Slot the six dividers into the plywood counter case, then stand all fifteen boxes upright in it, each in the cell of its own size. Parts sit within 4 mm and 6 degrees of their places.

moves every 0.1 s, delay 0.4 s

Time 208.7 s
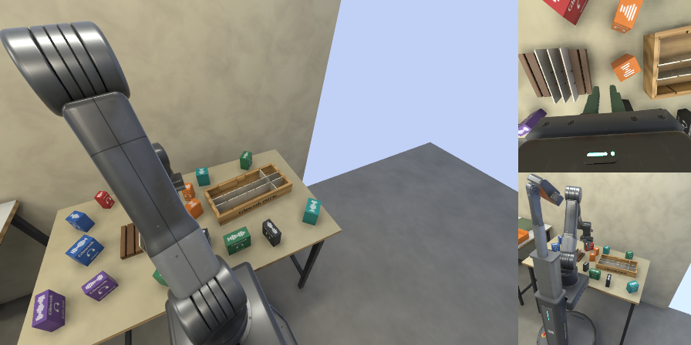C545 R416660361500600501591499542019e435524314

R497518498
R500508500
hold
hold
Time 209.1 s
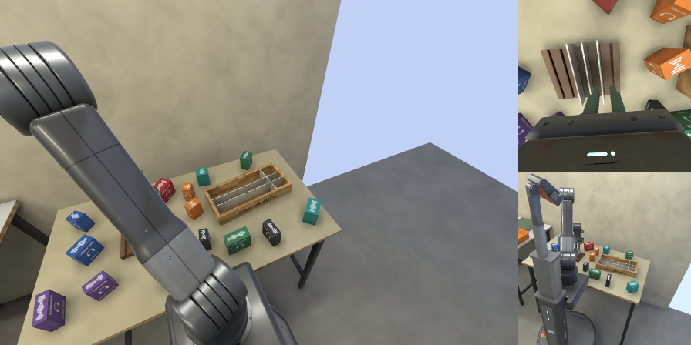C545 R401670353501600500591499541019e423531315

hold
R501500499
R502505499
R502513500
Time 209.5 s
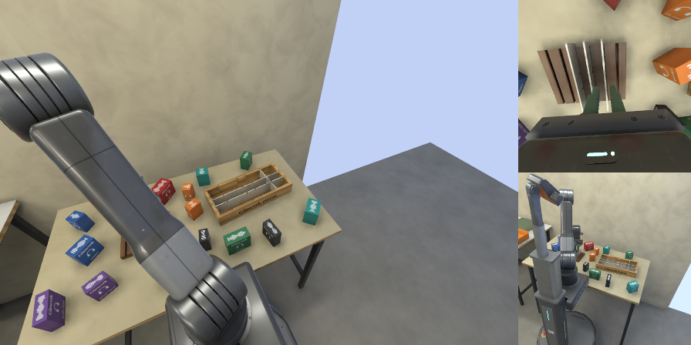C545 R400673353500600500591500541019e422532316

R502519501
R502520500
R501516500
R501507499
hold
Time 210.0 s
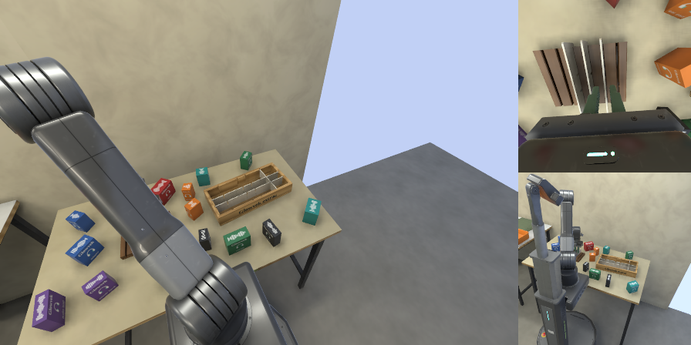C545 R400678353500600500591500541019e419536318

hold
hold
hold
R501500500
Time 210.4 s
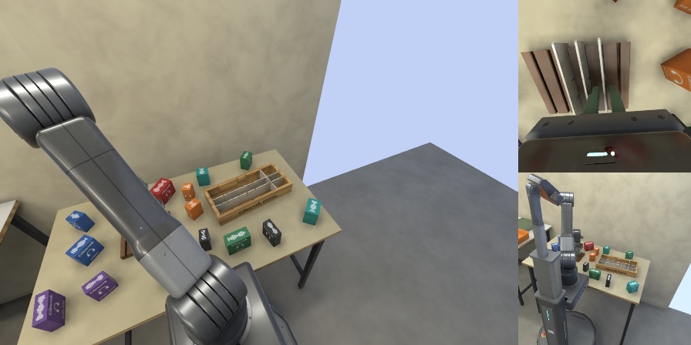C545 R401683353500600500591500541019e416538320

R502500501
hold
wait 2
R501499499500500500481
hold
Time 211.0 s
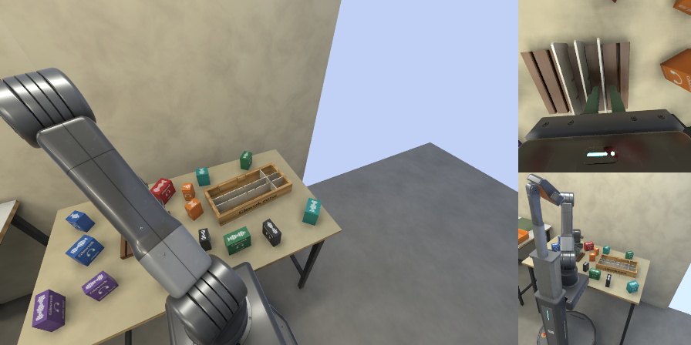C545 R401683353500600500591500541019e416539320

hold
hold
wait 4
R501492499
R501483499
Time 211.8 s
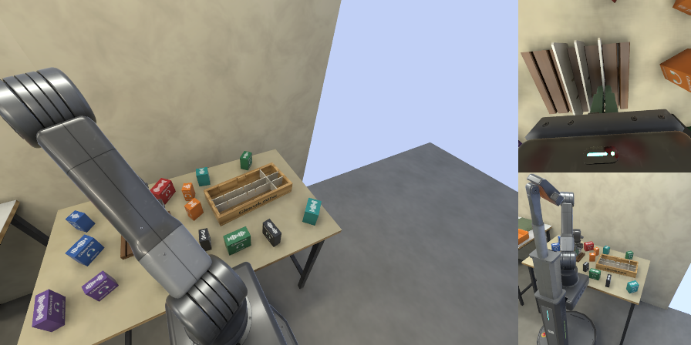C545 R401683353500600500591500541002e416539320

R502473499
R502465500
R506455503
R514451507
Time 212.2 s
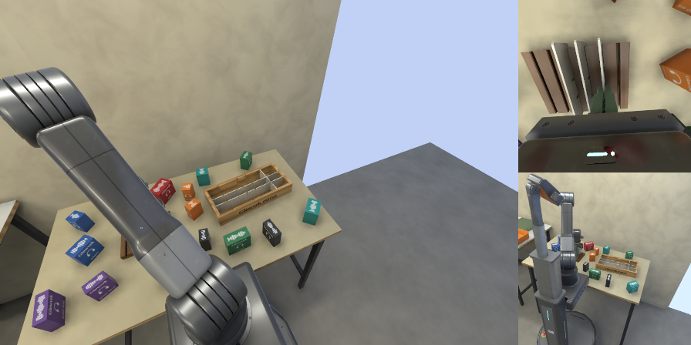C545 R401681353500600500591500541002e418536319

R531463516
R547480524500499500500
R555492529500498499500
R556498529500498499500
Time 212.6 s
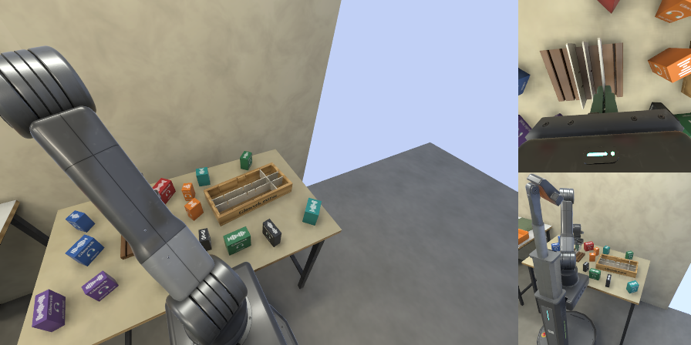C545 R402664354500600500591500541002e431525312

R556500529500498499500
R556500530501497499500
R556500530
R556500530501498500500
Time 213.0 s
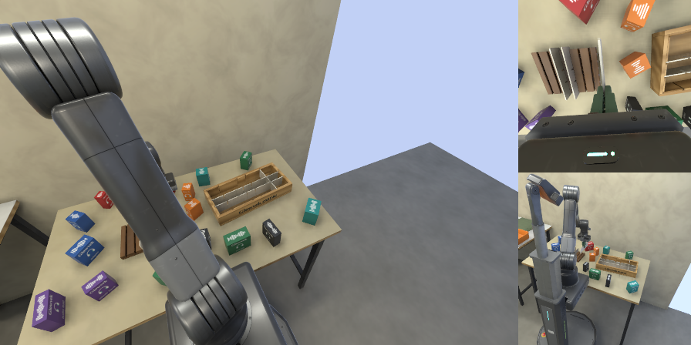C545 R422656364500600500590500543002e443522316

R556500530500498500500
R556501530500498499500
R556501529501498499500
R556500529501497499500
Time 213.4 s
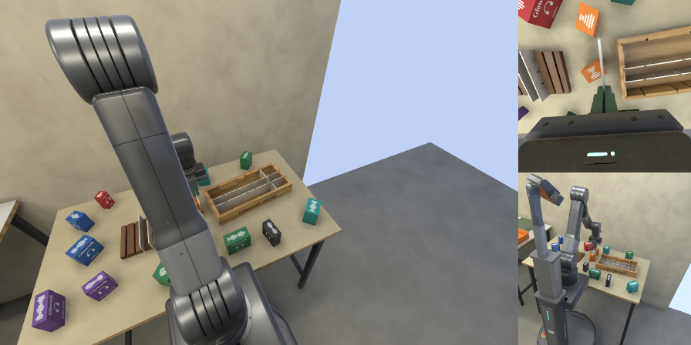C545 R445656377500600500589500545002e454522324

R556500529
R554503529500498499500
R548513526500498499500
R539522521
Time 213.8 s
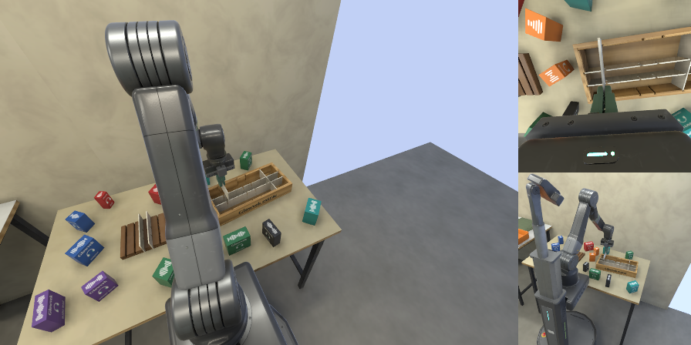C545 R472656391500600500587500549002e466526333

R524525512
R510522504
R502513500
hold
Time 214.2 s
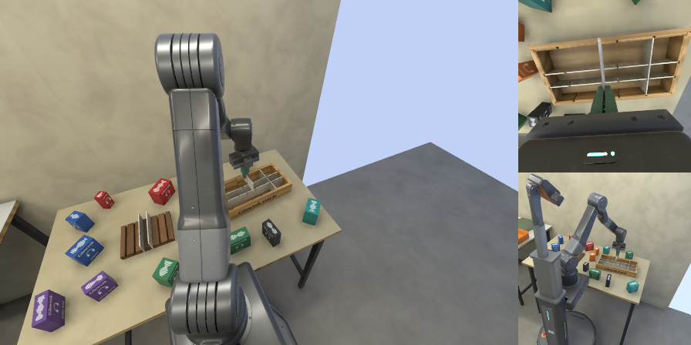C545 R491660402500600499586500551002e476533344

hold
hold
hold
R499499499
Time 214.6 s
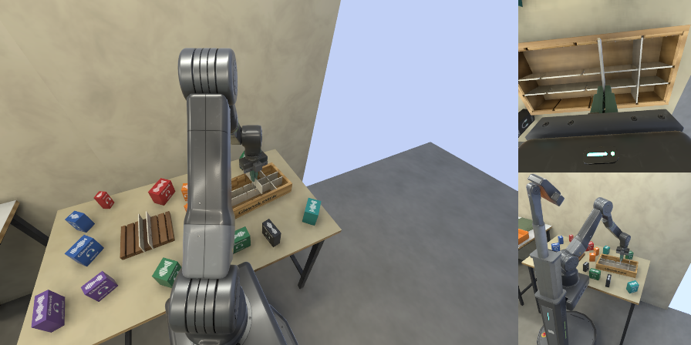C545 R496668404501600500586499551002e477537348

R498499499
R498499498
hold
hold
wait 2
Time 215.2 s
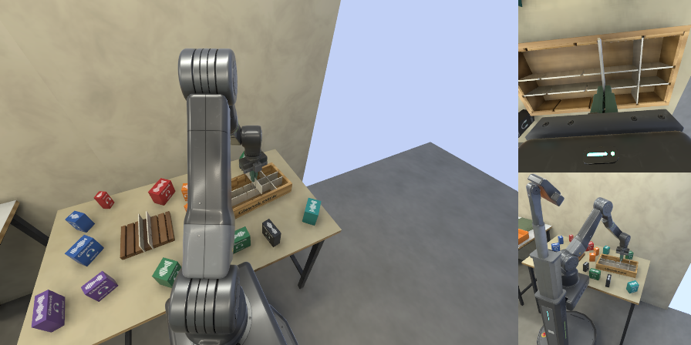C545 R495668404501600500586499551002e477537348

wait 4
R499503498500499501500
R498506498
R498505498500500501500
R498502498
R500500498
R501500499
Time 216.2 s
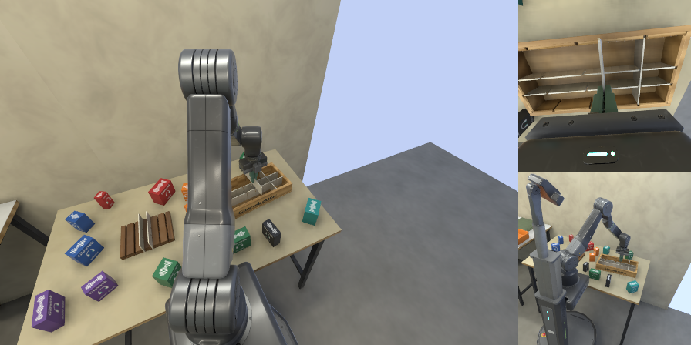C545 R495670404500600500586500552002e477538349

R501501499
R500501498
R499503498
R500504498
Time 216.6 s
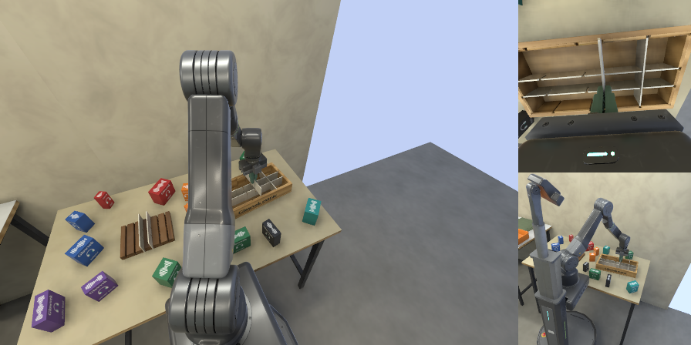C545 R495670404499600500586501551002e478538349

hold
hold
R500501498
R500498498
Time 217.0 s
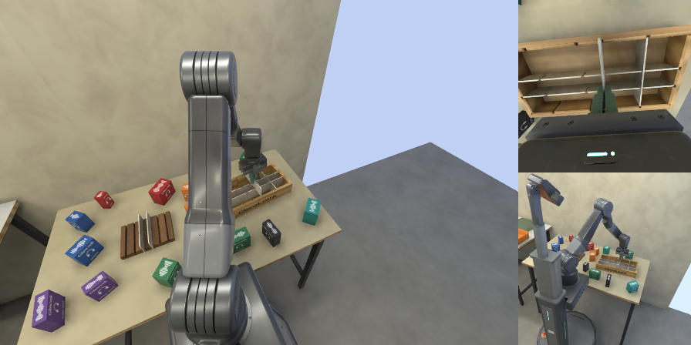C545 R495670404500600499586501551002e477538350

R500496498
R500494498
hold
hold
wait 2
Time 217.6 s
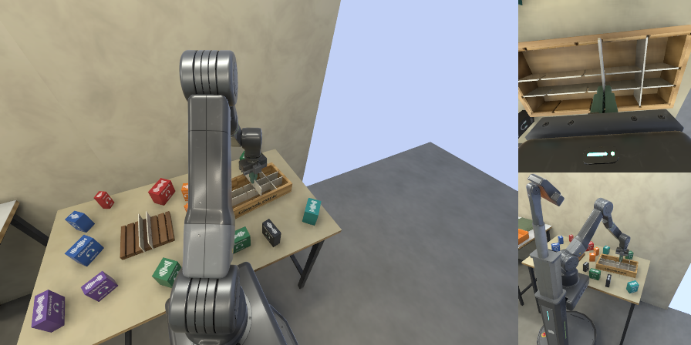C545 R495669403499600500586501552002e477537348

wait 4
R500500499
R500502499
R500502499
R499502499
hold
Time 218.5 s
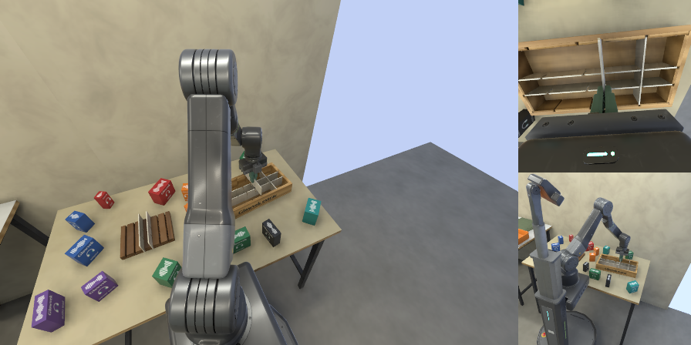C545 R495669403499600500586501552002e477537348

R498500498
R500499498
R501499499
R501500498
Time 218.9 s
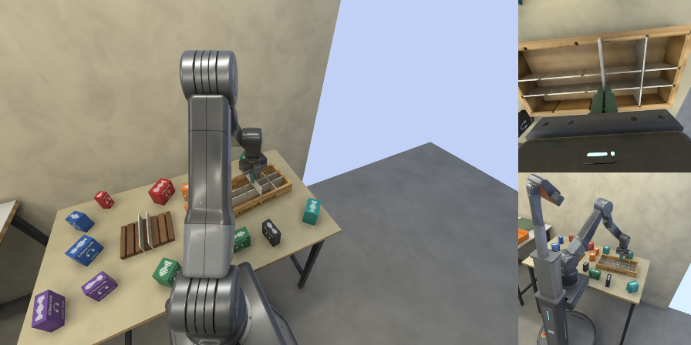C545 R495670403499600500586501551002e477538349

hold
R499500499
R499499501
R499500500
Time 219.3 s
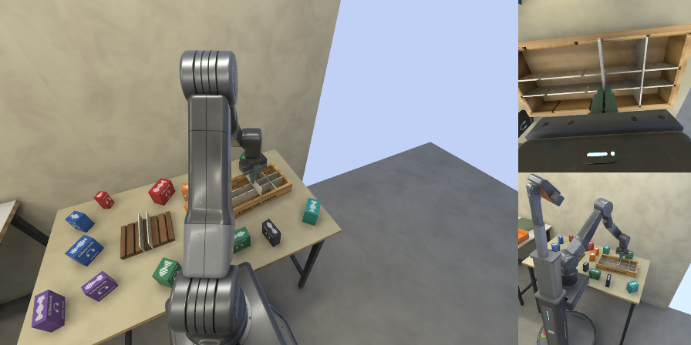C545 R495670403499600500586501552002e478538349

R499500498
R499501498
R500502498
hold
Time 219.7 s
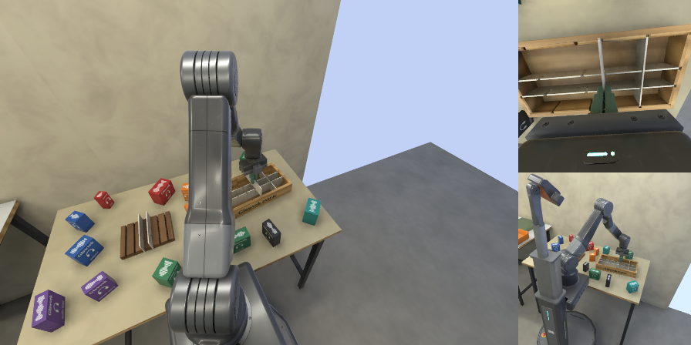C545 R495670404499600500586501552002e478538349

hold
hold
R499506499
R499512499
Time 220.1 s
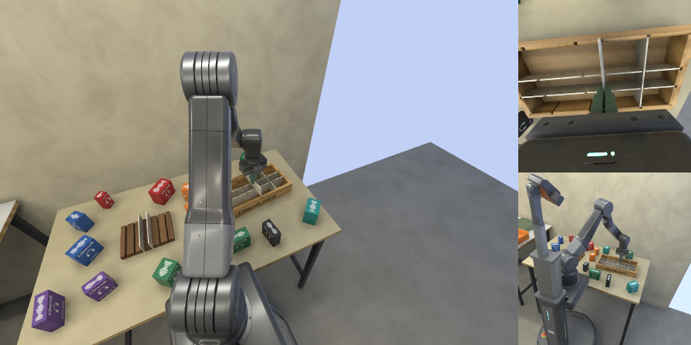C545 R495671403499600500586501551002e478539350

R499516499
R500516499
R500515499
R500512499
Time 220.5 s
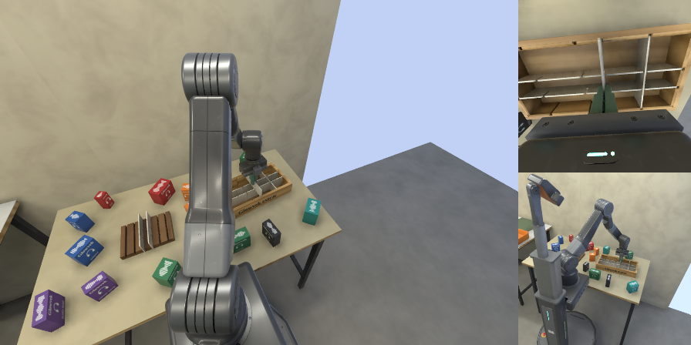C545 R495674403499600500586501551002e477540352

R499509498
R499506499
hold
hold
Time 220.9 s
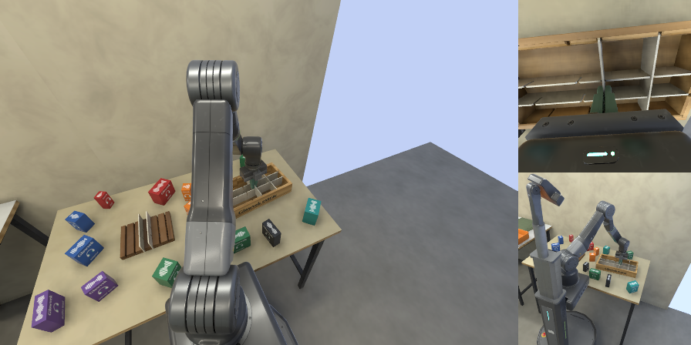C545 R495681403499600500586501552002e478544355

hold
R500499498500500500514
hold
hold
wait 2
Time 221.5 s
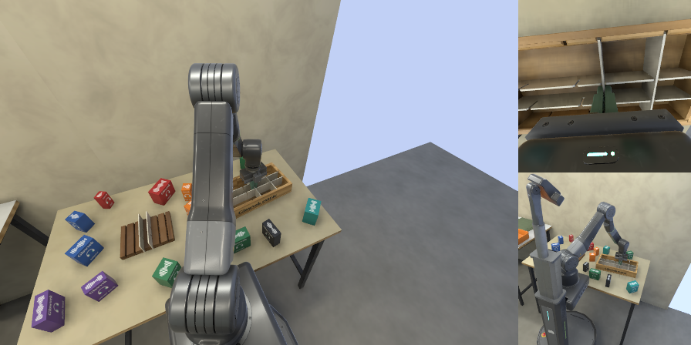C545 R495682403499600500586501551002e478546356

hold
R499494499
R499484499
R499471498500500500503
R497458497
R485455492
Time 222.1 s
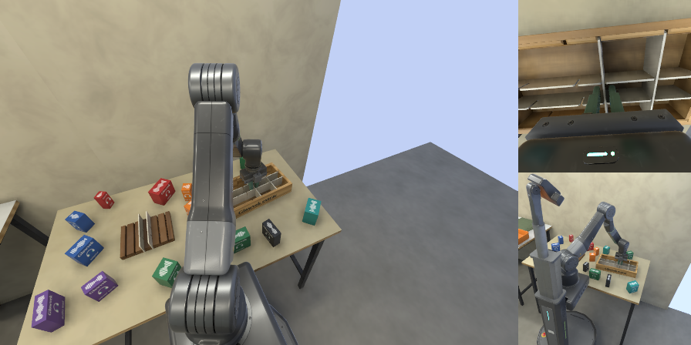C545 R495682403499600500586501551016e478545356

R468462483500501500500
R454475475
R448488471500502500500
R446496470500502500500
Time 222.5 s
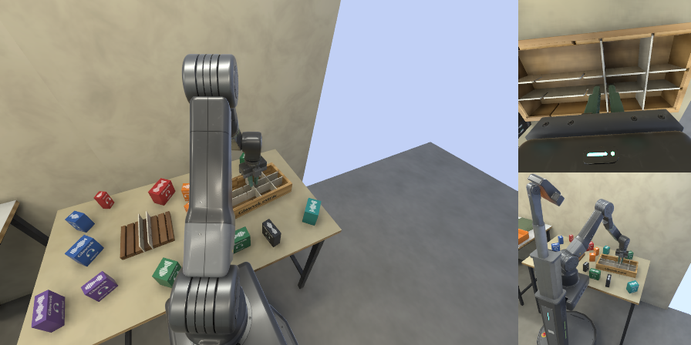C545 R493668403499600500586501551019e476535346

R445499470500502500500
R445500470500502500500
R445500470500502500500
R445499470500502501500
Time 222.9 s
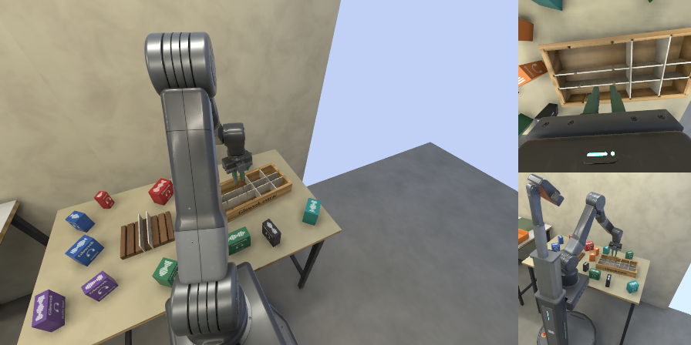C545 R474660392500600500587500549019e465527335

R445499470500502501500
R445500470
R445500470500502501500
R446499470
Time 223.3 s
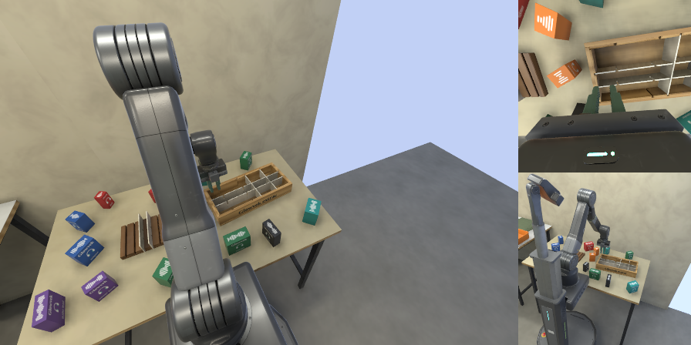C545 R450660380501600500588499547019e452524326

R446499470499502500500
R445501471499502500500
R445503471500502501500
R450511474500502501500
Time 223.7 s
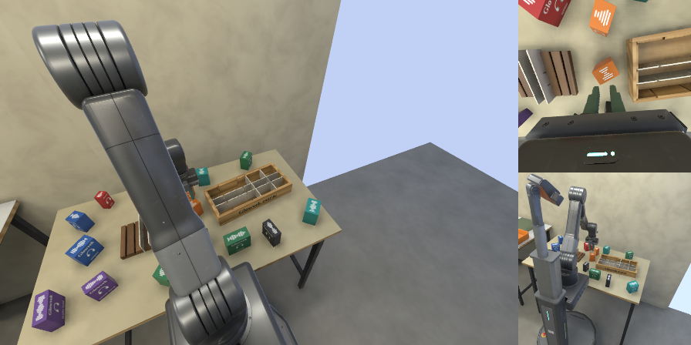C545 R427660367500600501590500544019e441523318

R459523478
R472530486
R487528493
R497519498
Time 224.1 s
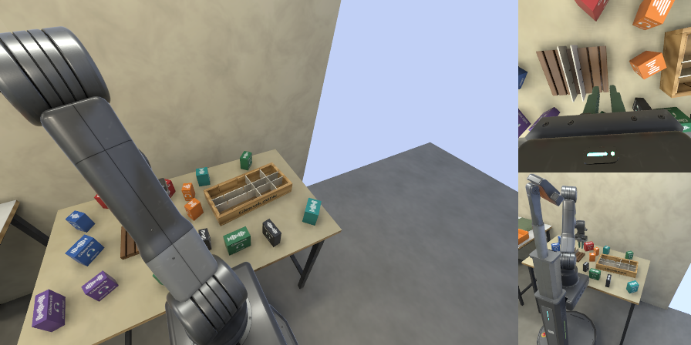C545 R403661355501600500591499542019e429526311

R500508500
hold
hold
hold
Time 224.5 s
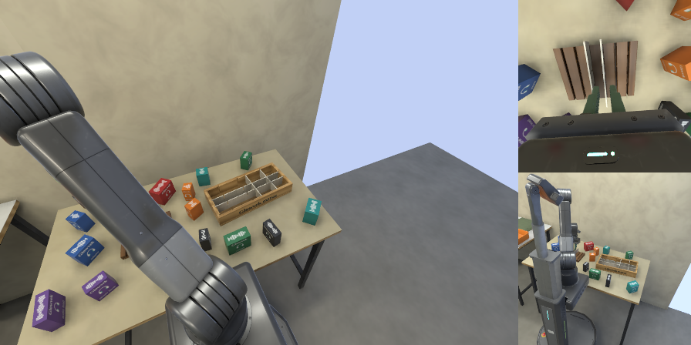C545 R394672349501600500591499541019e419533313

hold
R502499500
hold
R502499500
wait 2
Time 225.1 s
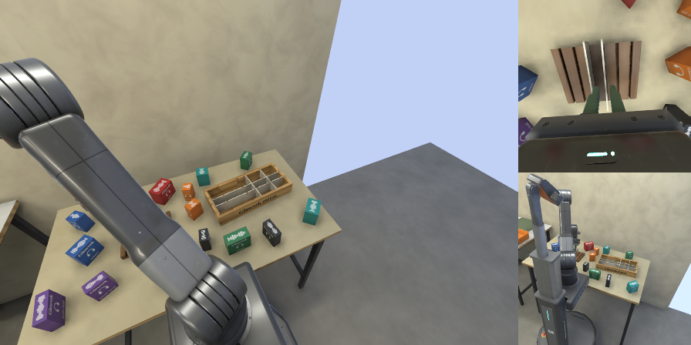C545 R393673350500600500591500541019e418533313

hold
R501508499
R501517499
R501521499
R501519500
R501511500
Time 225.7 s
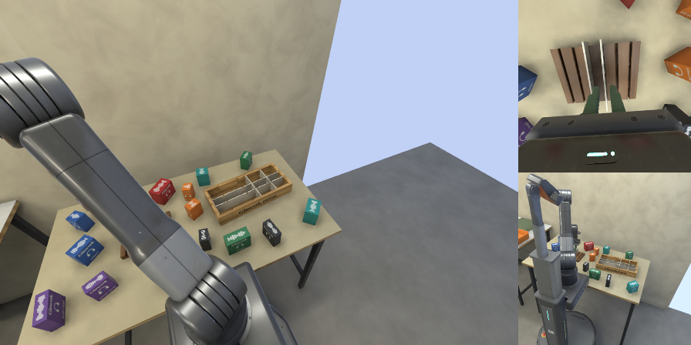C545 R394674350500600500591500541019e418534314

R501503500
hold
hold
R501499499500501500481
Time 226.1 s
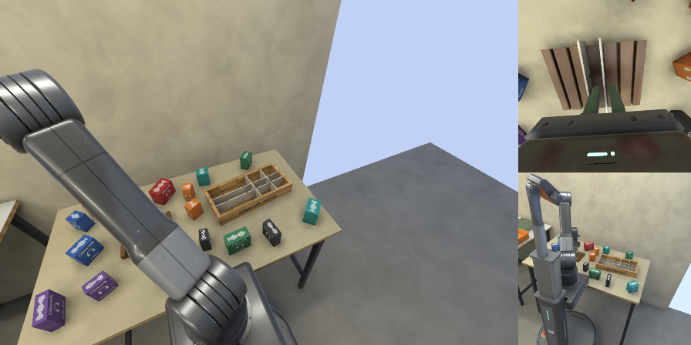C545 R394682350500600500591500541019e413539317

hold
hold
hold
hold
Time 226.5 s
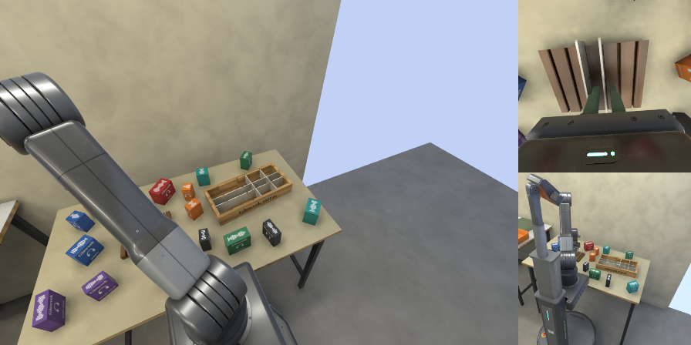C545 R394683350500600500591500541019e413539317

hold
R501492500
R501483500
R501474499
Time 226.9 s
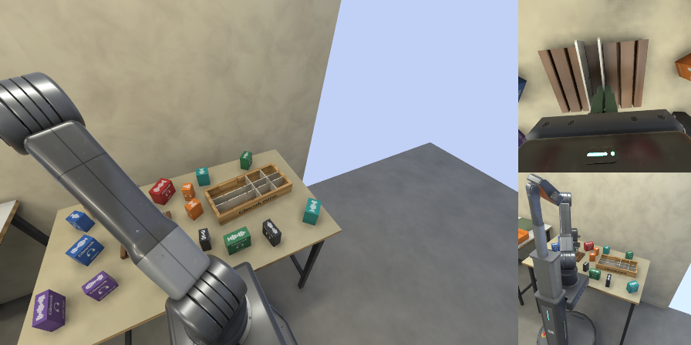C545 R394682350500600500591500540002e413539317

R502467499
R505456501
R511451505
R528461514500499500500
R544477523500498500500
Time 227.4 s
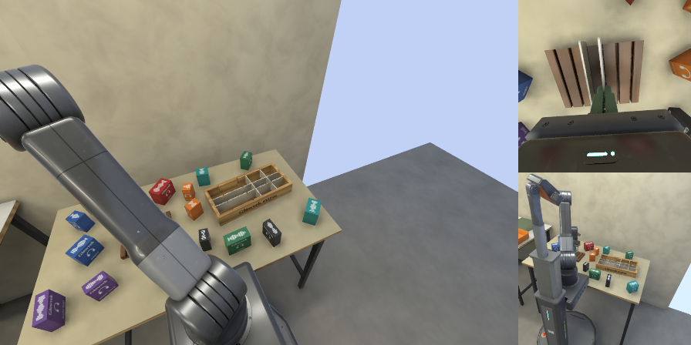C545 R394674350500600500591500540002e419532313

R553490528500498500500
R555497529
R556500528500498499500
R555500528501497499500
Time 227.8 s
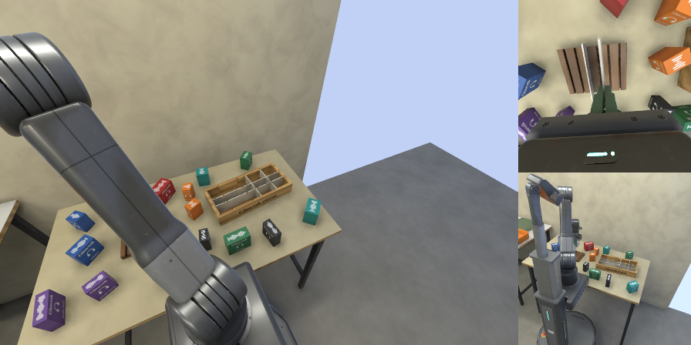C545 R402657354500600500591500541002e434523310

R555500528
R555500528501498500500
R555500529500498500500
R555500529500498499500
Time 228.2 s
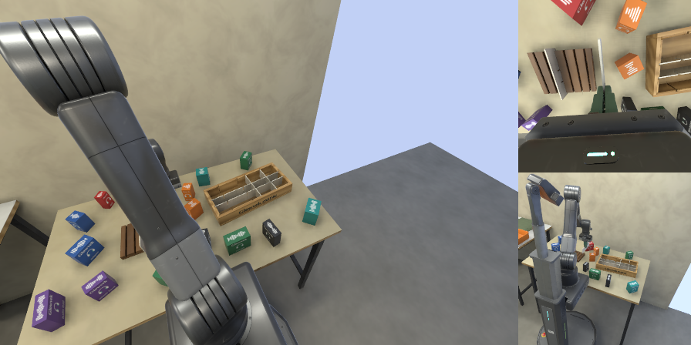C545 R425656366500600499590501544002e445521317

R555500528500498499500
R555500528501498499500
R555501529501498499500
R554504528500498499500
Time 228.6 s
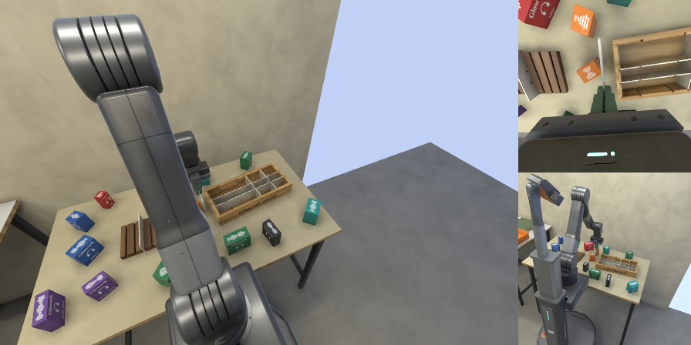C545 R448656378499600499588501547002e456522325

R547513524500498499500
R538522519
R523525511
R510522504
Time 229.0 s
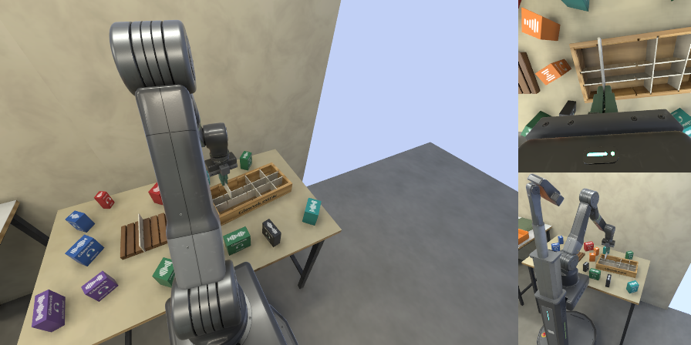C545 R471656391500600500587501549002e467526334

R502512501
hold
hold
hold
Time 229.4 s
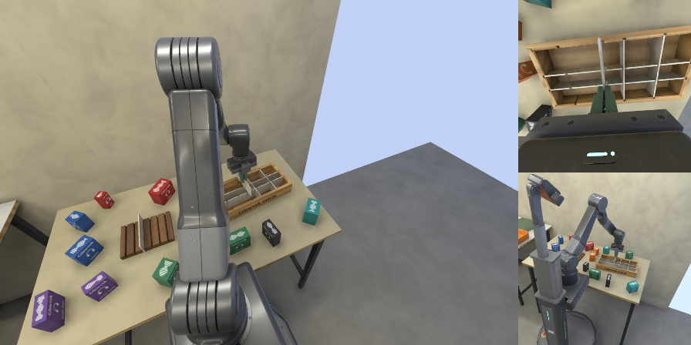C545 R485665398500600499586500550002e472533344

hold
hold
R498500498
hold
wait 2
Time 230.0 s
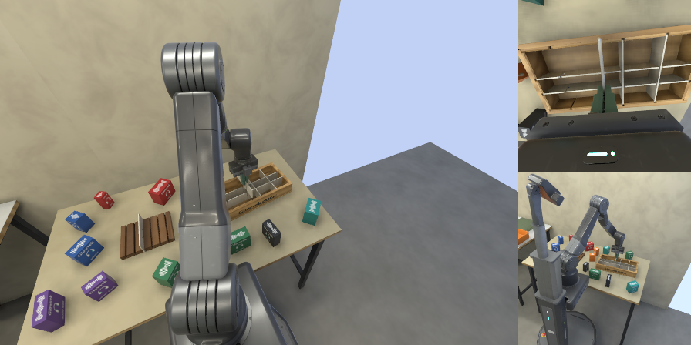C545 R485667398500600500586500550002e472534344

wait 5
R500501498500499500500
R501503498500499501500
R501505498
R500504498
R499503499
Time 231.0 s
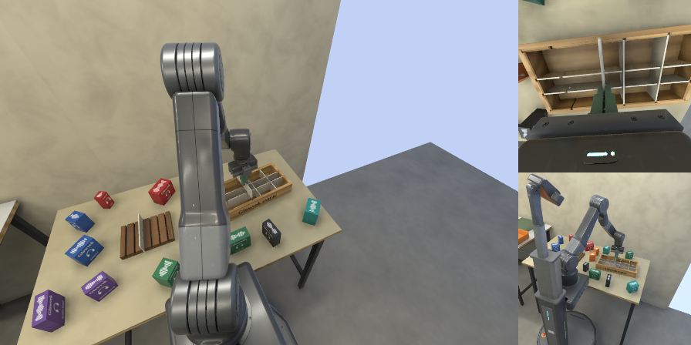C545 R485667398500600500586500551002e472534345

R499501499
R500500499
R501500499
R500501499
